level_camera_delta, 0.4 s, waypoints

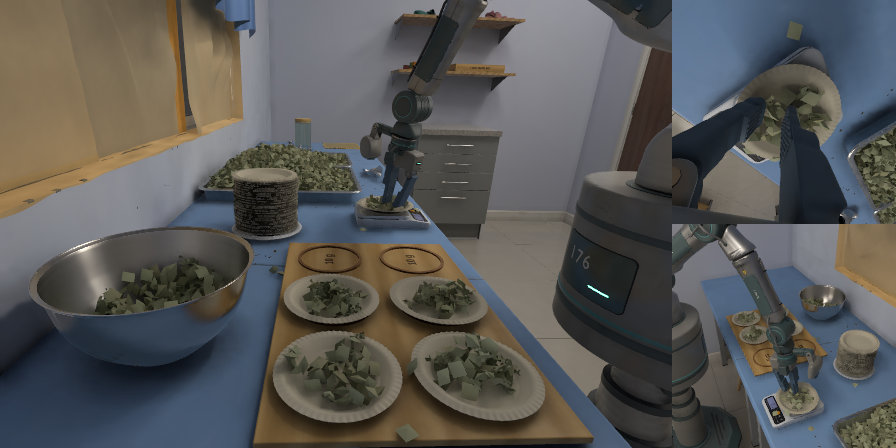R 152 273 989, -14 98 15, -67 -20 71, 24. Base. Camera 342, 1 33 94, 100 -3 0

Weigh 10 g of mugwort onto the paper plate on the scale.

R493494508500500500510 B500500500
